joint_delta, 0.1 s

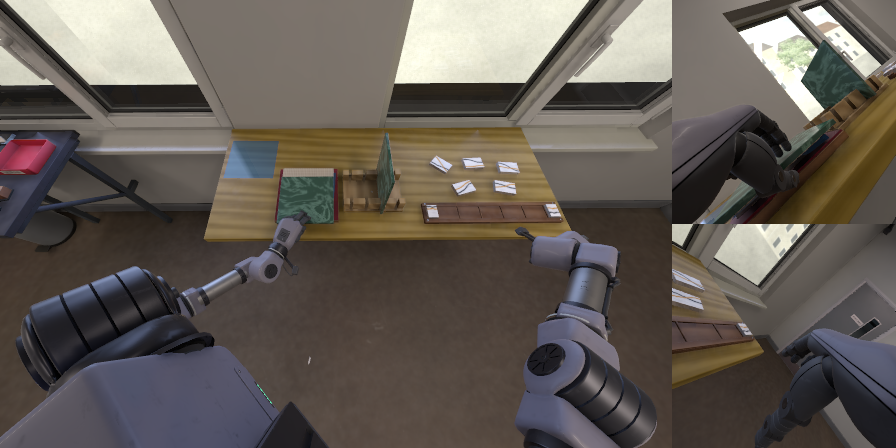R joints 70 3 8 137 33 -136, 806 -288 150, 24 -27 -93, 88 -34 32, 96, tips 15 -12 123, 26 105 124, 5 106 125, -16 106 122, -40 102 103. L joints -32 23 94 -115 -29 142, 383 366 50, 69 23 -69, -66 -18 -73, 28, tips 15 -25 124, 22 -68 126, 5 -68 125, -11 -40 65, -27 -38 59. Torso joints 526. Base. Camera 204 42 797, 31 29 -91, 68 -73 0

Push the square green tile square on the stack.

R500500501500500500500 L492497523532507460499t500500500i500501500m500500500r500500500l500500501 B500500500
